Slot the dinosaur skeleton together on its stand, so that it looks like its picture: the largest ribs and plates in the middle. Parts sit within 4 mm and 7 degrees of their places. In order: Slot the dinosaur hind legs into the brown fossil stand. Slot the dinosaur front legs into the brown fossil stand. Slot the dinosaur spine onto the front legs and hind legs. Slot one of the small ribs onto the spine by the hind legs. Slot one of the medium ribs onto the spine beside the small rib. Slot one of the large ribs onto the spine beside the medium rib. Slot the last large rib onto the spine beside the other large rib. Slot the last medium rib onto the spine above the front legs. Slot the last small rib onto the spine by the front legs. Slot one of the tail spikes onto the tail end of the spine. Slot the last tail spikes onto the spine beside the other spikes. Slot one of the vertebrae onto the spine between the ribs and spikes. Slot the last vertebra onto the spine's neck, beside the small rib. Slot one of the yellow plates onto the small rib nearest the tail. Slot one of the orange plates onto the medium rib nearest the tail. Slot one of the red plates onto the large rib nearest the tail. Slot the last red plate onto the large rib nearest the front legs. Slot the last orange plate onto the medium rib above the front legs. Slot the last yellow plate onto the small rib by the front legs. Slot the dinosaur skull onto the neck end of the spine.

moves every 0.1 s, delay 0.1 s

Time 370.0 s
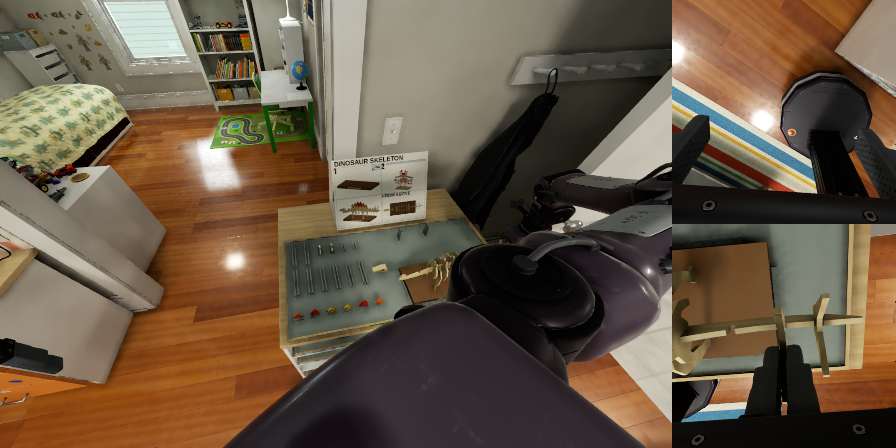C548 R642657354500600500598500519004e611547297 L389595255500600500576500564110e392514181 E460548

hold
hold
hold
R500500498500501500500
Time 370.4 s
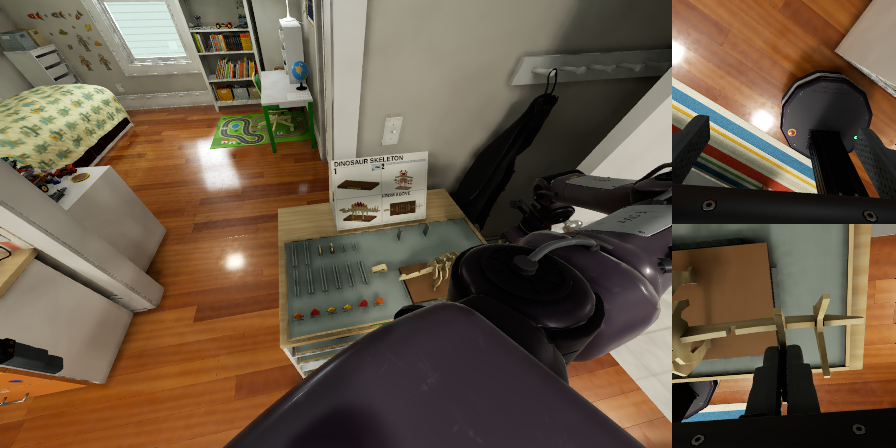C548 R642657355500600500598500519004e611548297 L389595255500600500576500564110e392514182 E460548

R500501498
R499502498
R499502499
R500502499
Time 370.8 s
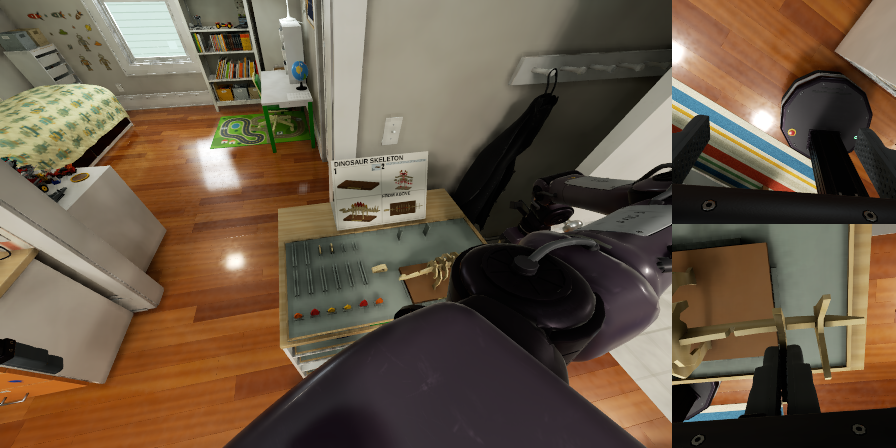C548 R641658355500600500598500518004e611548298 L389595255500600500576500564110e392514182 E460548

R501503498
R500504498
R500505499
R500505498
